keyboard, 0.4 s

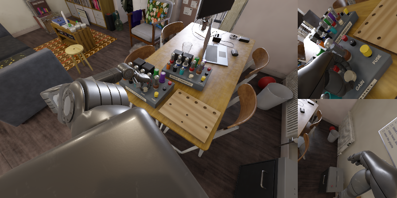R 597 116 33, 0 100 0, 85 0 53, 96, tips 15 -12 123, 21 106 124, 4 106 125, -13 107 122, -28 104 102. L -28 612 522, 0 100 2, -85 1 -53, 23, tips 15 -29 124, 23 -67 125, 6 -66 125, -10 -43 56, -22 -42 51. Base. Head 58 54. Camera 1452, 0 81 58, 100 0 0

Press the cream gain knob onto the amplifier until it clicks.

L> a1 f11 x15 thumb 0 -1 -1 index 0 1 0 middle 0 1 -1
